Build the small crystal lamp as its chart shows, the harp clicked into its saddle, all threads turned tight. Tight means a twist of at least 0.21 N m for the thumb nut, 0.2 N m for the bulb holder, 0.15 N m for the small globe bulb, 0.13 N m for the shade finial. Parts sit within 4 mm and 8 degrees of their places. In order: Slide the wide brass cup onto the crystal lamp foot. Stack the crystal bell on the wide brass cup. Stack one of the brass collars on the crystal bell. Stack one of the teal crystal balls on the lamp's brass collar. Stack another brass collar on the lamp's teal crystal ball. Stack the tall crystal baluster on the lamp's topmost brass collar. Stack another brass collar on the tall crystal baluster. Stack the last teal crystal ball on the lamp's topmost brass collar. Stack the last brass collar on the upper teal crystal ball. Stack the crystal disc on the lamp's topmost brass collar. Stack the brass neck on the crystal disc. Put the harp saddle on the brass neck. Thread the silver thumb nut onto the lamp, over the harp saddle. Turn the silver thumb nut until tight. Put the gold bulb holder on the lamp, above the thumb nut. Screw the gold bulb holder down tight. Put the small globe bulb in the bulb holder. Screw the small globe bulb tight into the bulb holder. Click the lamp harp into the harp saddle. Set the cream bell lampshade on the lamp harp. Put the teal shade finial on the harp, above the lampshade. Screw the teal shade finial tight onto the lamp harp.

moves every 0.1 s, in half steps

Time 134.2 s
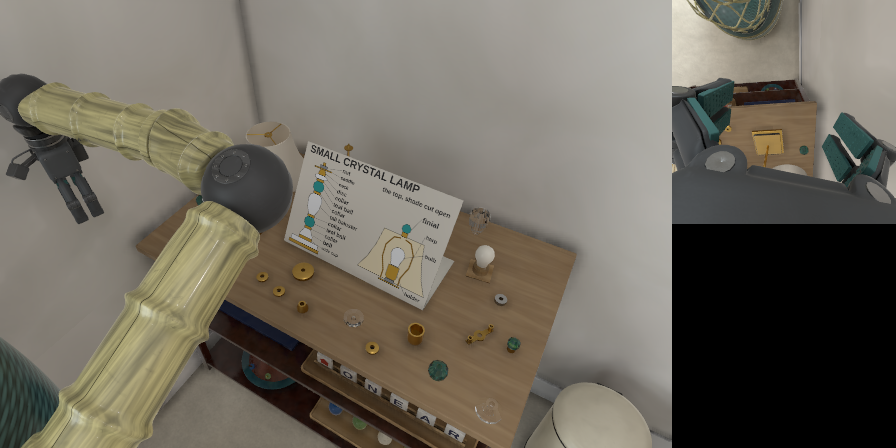C545 R366655428500600500439500579112e469596366

hold
R501500498
B502500502
R498500495500502500500 B504500505
R498500495 B505500508
R498500490500502500500 B506500510
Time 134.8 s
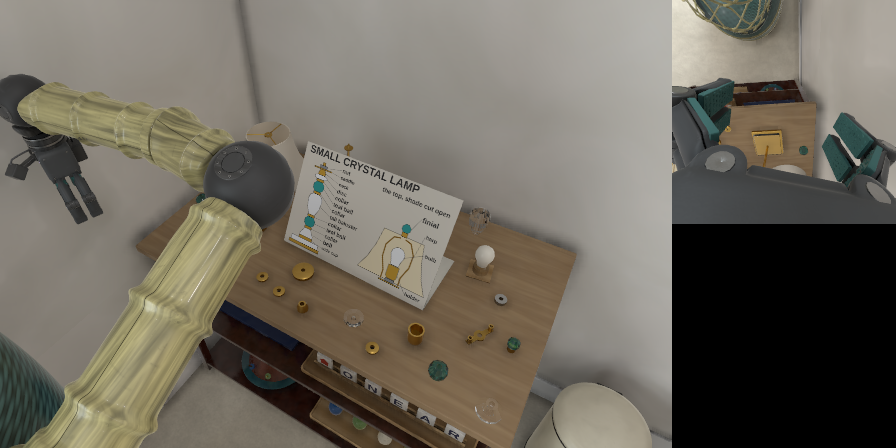C545 R365656428500600500439500579112e469595368

R499500487500502500500 B508500512
R502500486500504500500 B509500514
R506500487500504500500 B511500516
R505498485500506500500 B512500517
R508500482500506500500 B513500519
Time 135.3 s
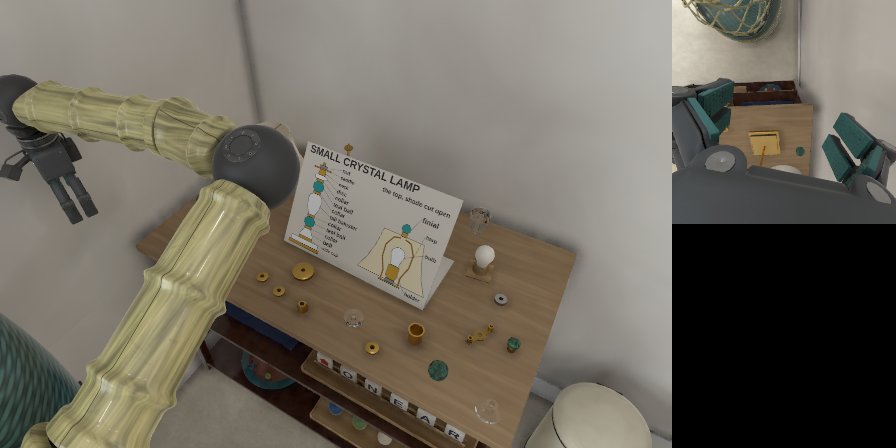C545 R363655428500600500437500578112e471594376

R509500480500506500500 B514500521
R511500481500508500500 B515500522
R512500479498508499500 B516500522
R514500478498508499500 B516500523
R517500477500508500500 B516500524
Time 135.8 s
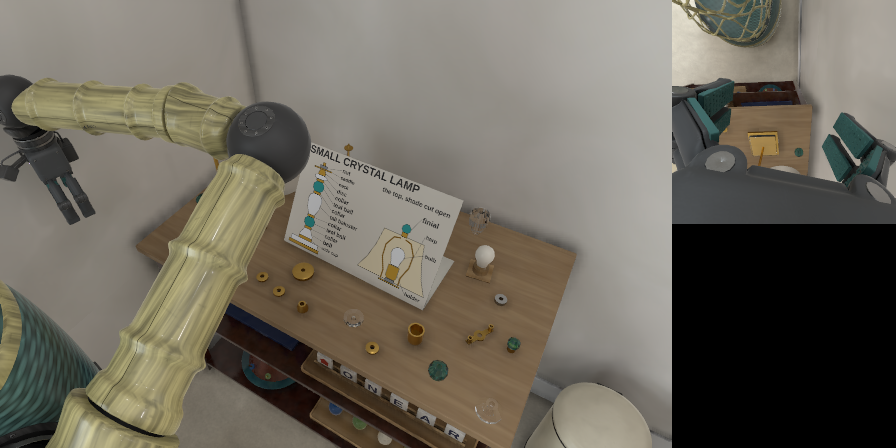C545 R362655427501600500437501577112e474592387

R515500476500508500500 B516500524
R516500479499508502500 B516500524
R518500480499510502500 B516500523
R518500480498510499500 B515500523
R518498480498508499500 B515500522
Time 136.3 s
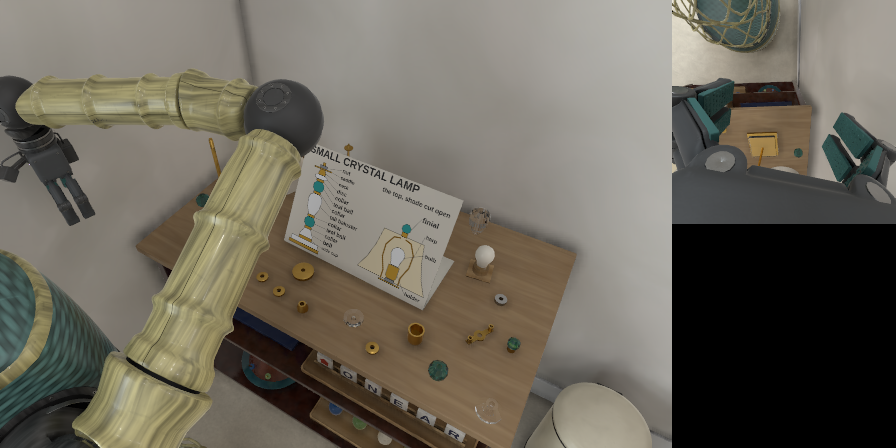C545 R362656427500600500436500577112e478591400

R515498481500508500500 B514500520
R519500482500508500500 B513500519
R518500484500508500500 B512500518
R517500486500508500500 B511500516
R517500488498508499500 B510500514
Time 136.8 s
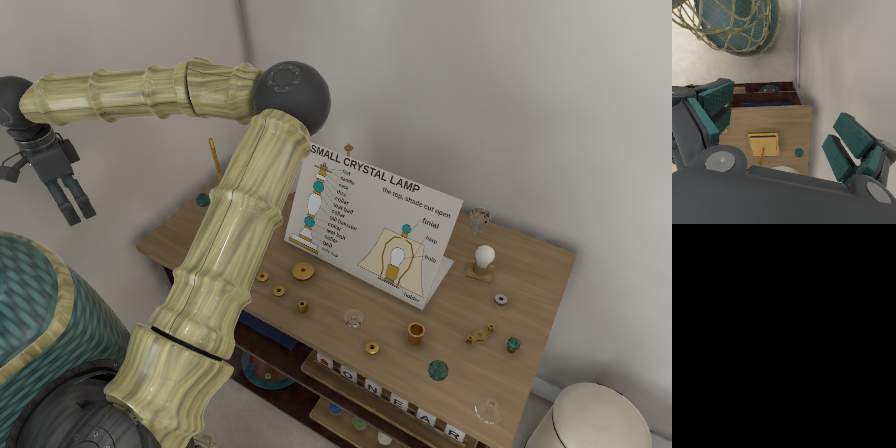C545 R362655427500600500437500577112e481589410

R516500490498506499500 B508500512
R512500492500504500500 B506500509
R511498494500504500500 B505500507
R512498497500504500500 B504500505
R512500499500504500500
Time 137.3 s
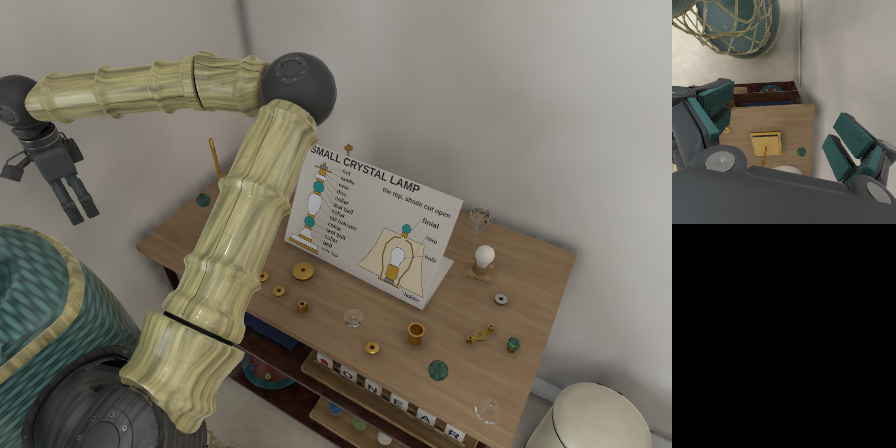C545 R364655427500600500438500578112e483588414

R507500499
R504498500500502500500
R504500500
hold
R500500500
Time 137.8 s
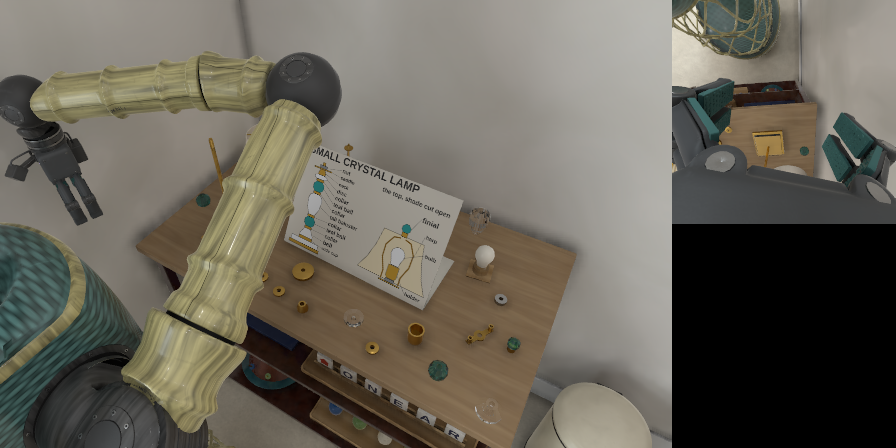C545 R366656427500600500439500579112e485588414

hold
hold
R504502502500502500500
R519510502498508504500
R538520504494516508493
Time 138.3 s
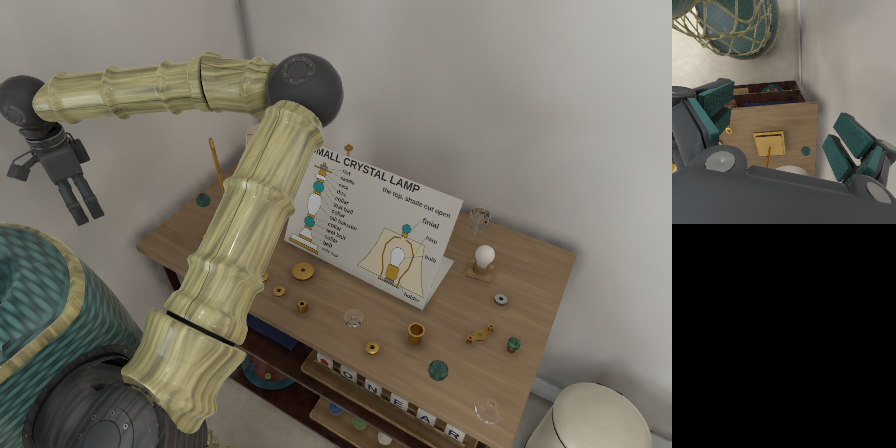C545 R367656427499600499441500581112e487589413

R562532508492528514500
R578542511491536516490
R587546511492540518500
R589546512493540521492
R591548513493542521500
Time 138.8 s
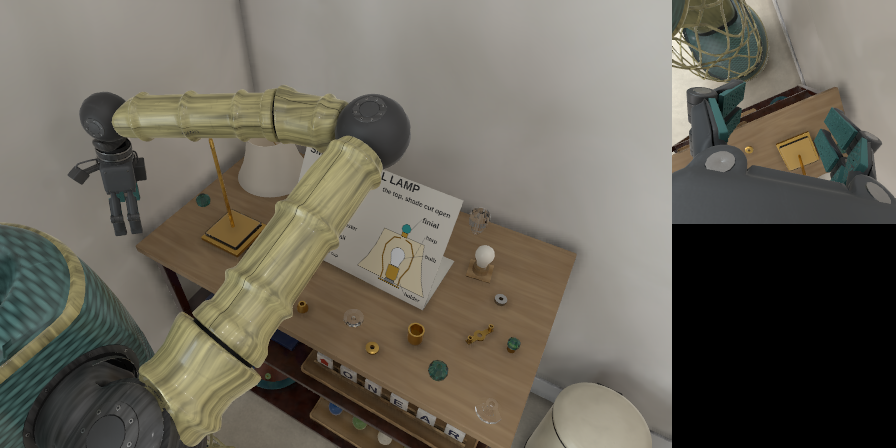C545 R388667430482598495471500596090e514602402

R593550513495542522492
R592548515498542523500
R590548514499542522493e603570408
R591548513501542522500
R592550515504542521497
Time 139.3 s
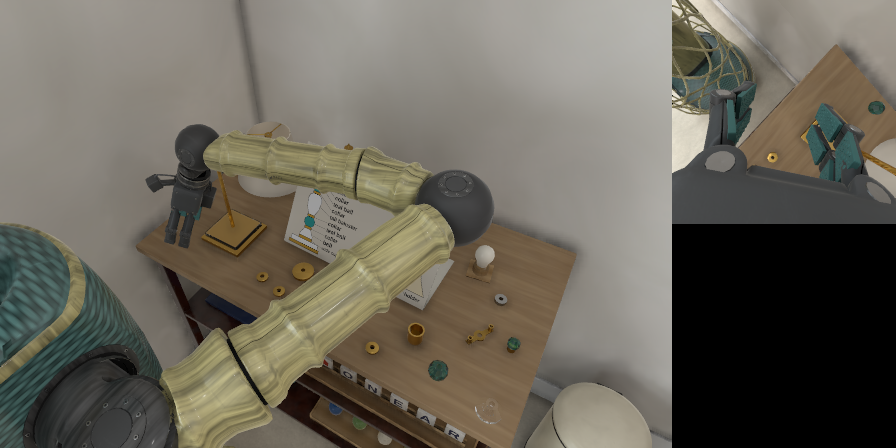C545 R413681434461592505511500599075e543621377

R592548515504542521500
R590546514506542520500
R592548515509542519500
R592548515511540520500e552564381
R593548513511540518500
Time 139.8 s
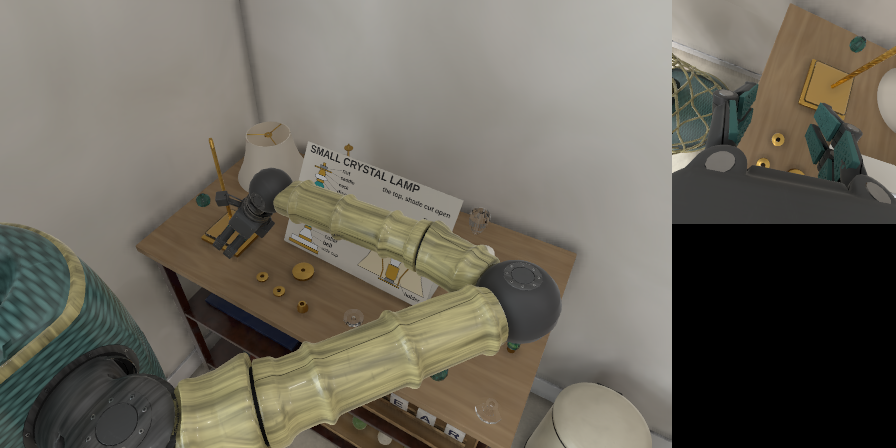C545 R436693437450583526546500589072e561637346

R595548514512540517500
R592546515513540515500
R591550513513538515500e518552398
R586546513514534513500e511552408
R578540511513532510500
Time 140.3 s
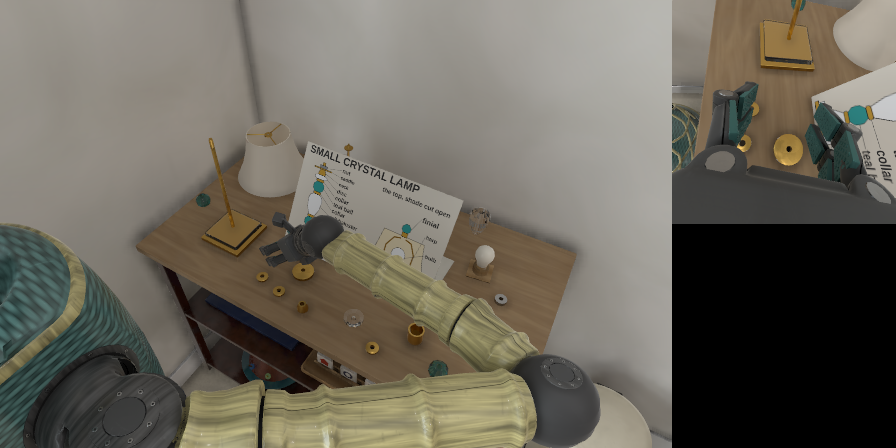C545 R464708441453569555576500565072e567651318

R557530510512524508500
R536520508509516504500
R518510504
hold
R499500502500502500500
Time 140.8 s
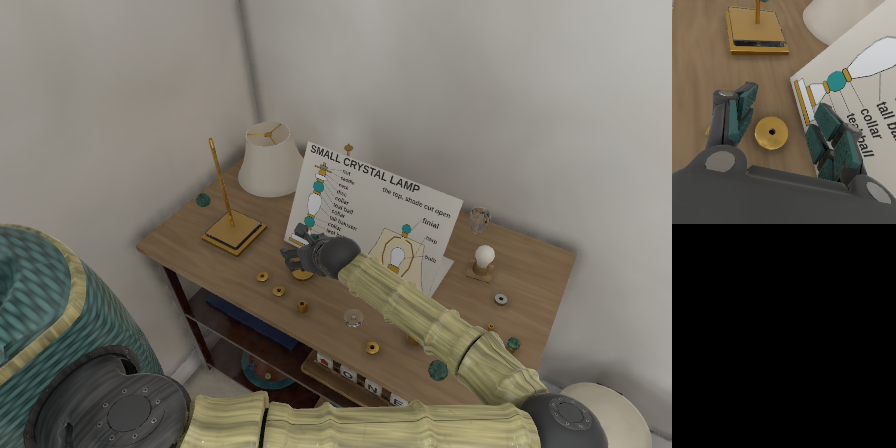C545 R473712442458564565584500554072e567655309

hold
hold
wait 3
R497498501
hold
hold
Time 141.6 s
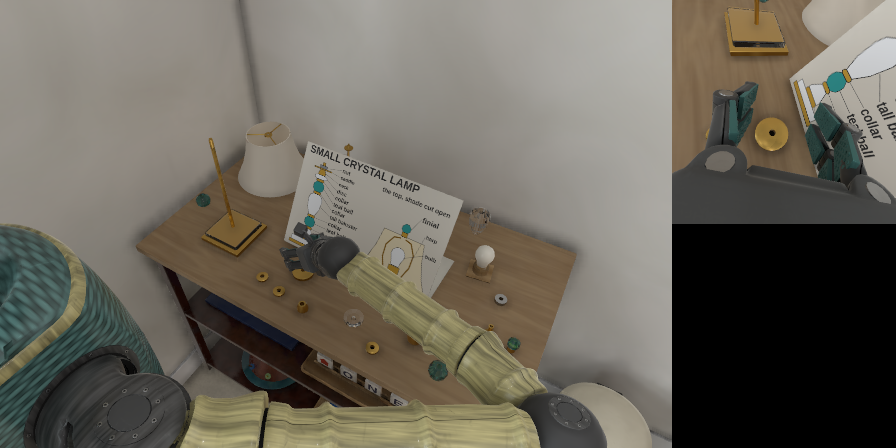C545 R473712442459564565585500553072e567656309

hold
R496516500
R493532501
R495542502
R497544501
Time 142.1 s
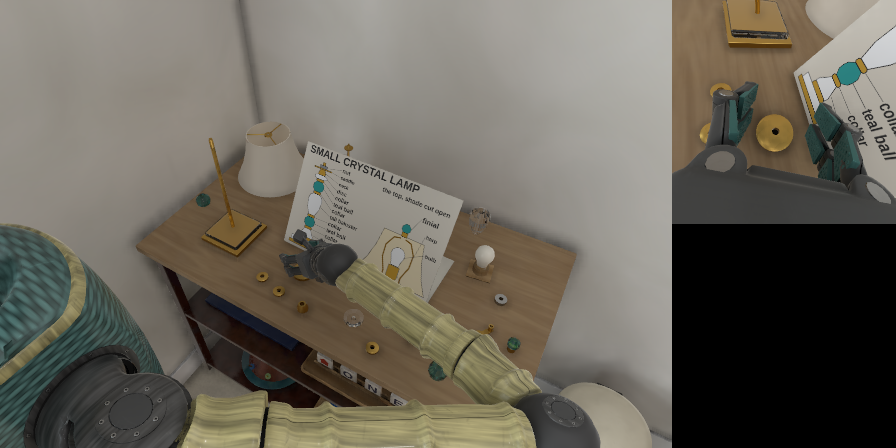C545 R472719442459564565585500553072e566659310

R497540501
R500530500e496522500
R498518499
R500508500
hold
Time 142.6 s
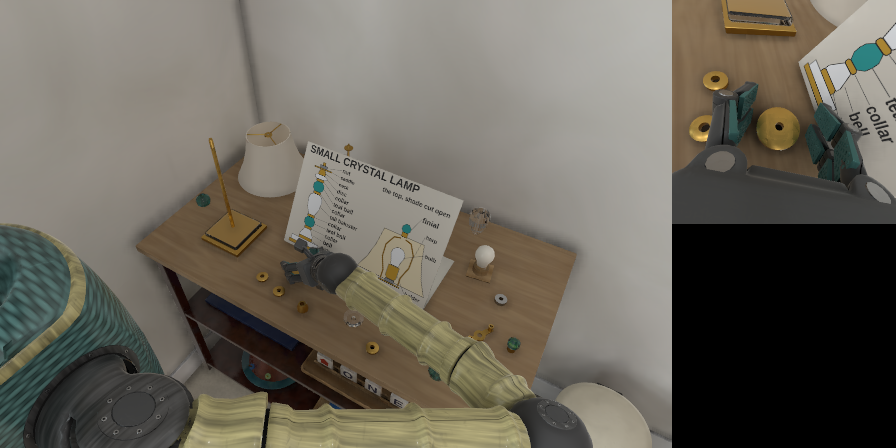C545 R472725443459564565585500553072e566663311

hold
R498500499500500500472
hold
hold
hold
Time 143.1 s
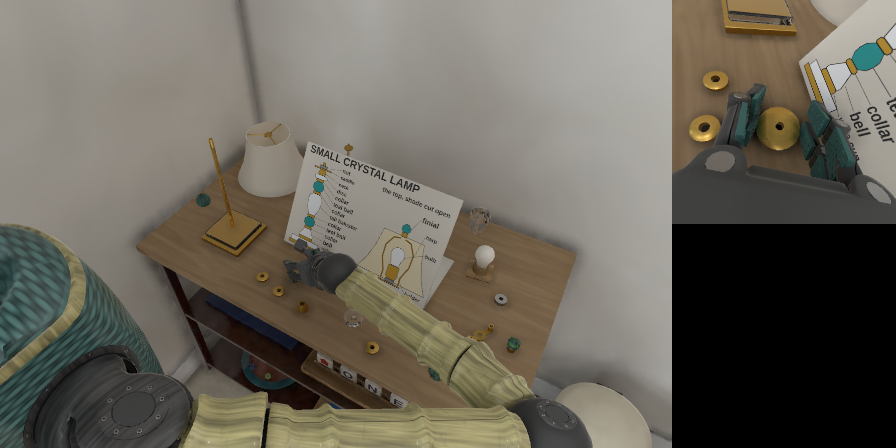C545 R472725442459564565585500553054e566663311

hold
hold
R500478500
R497454501500498500500
R488432508498494499500
R479418517498490499500e502456529
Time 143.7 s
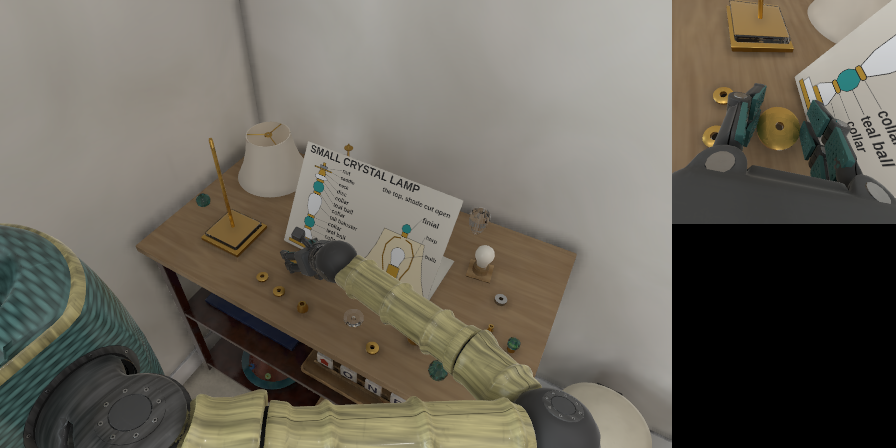C545 R470714444457564564583500556054e566657312

R468412527500484500500
R461412533500478500500
R458410536500476500500e493448563
R455410537500476500500e492460560
R456410535501474498500e490468561
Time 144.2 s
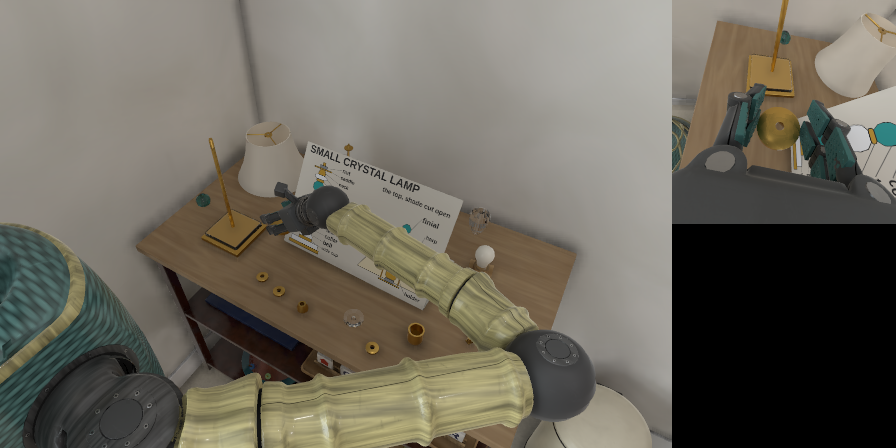C545 R461693452447564555572500570054e566644326

R458412536500474500500
R458412536502474501500
R456412535502474501500
R458412536500474500500
R458412536500474500500
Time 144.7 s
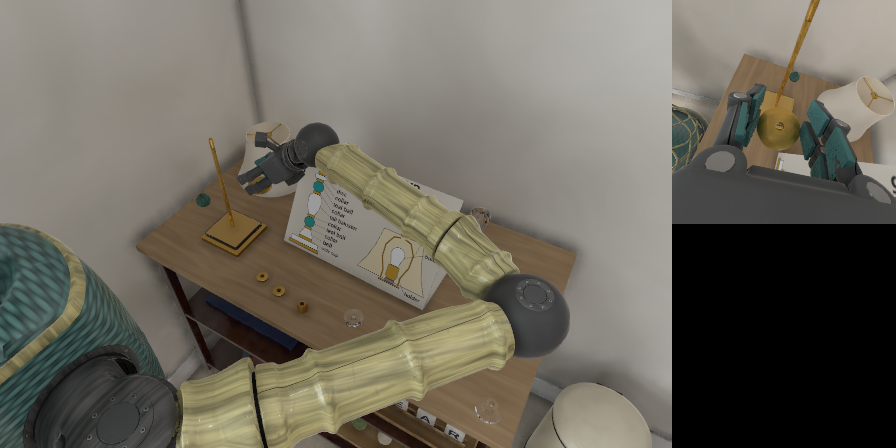C545 R449669461435565540552500585054e561637344

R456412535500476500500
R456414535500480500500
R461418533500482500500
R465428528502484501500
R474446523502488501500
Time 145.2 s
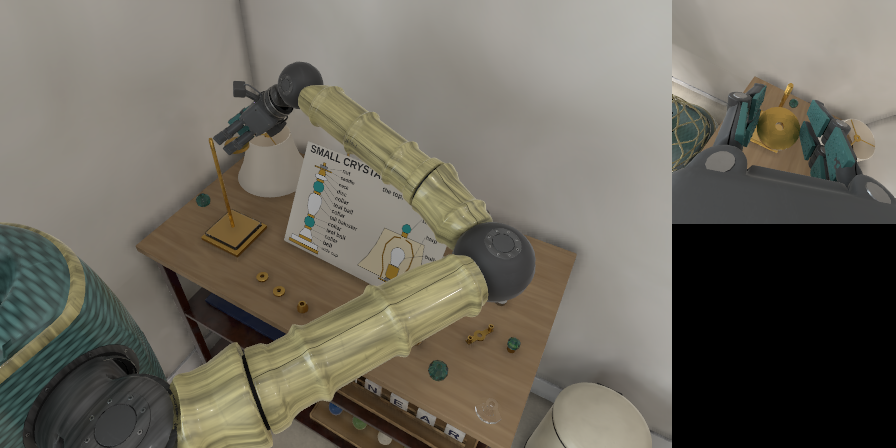C545 R438645471428565526533499594054e553629362

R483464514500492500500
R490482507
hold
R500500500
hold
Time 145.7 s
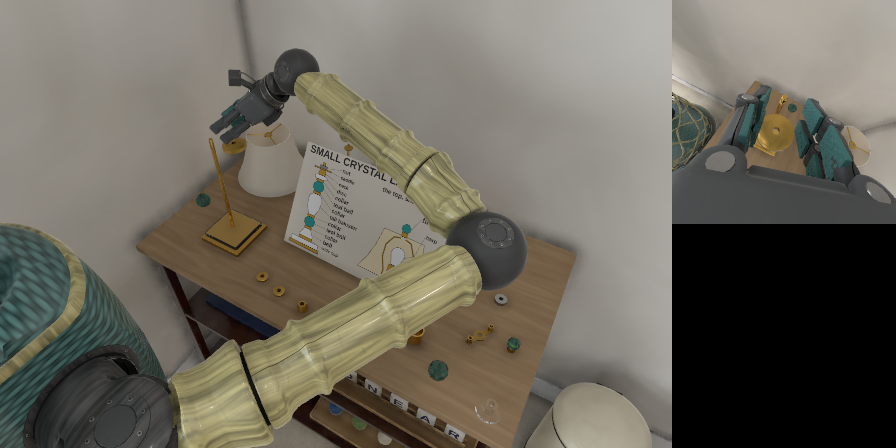C545 R437641473427565524531499595043e551628366

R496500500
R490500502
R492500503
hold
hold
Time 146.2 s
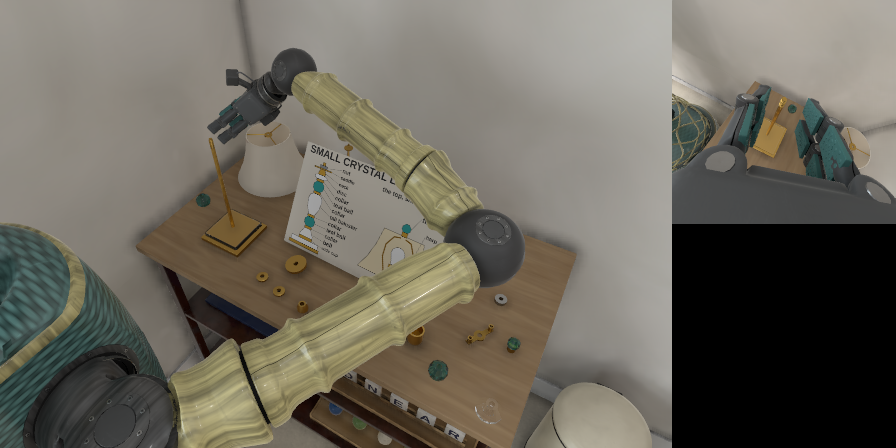C545 R435641473427565524531500595044e551627367

hold
hold
hold
R519502493
R538506484500504500505
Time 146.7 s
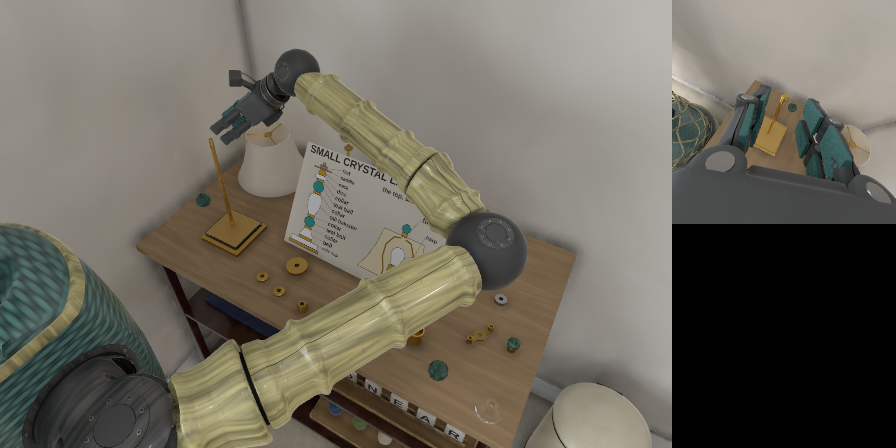C545 R437642473428565524531500595044e551628366

R544518471502512505500
R538534465503522508506
R533548462503530508500
R527558460503532508506
R529574460505532509500
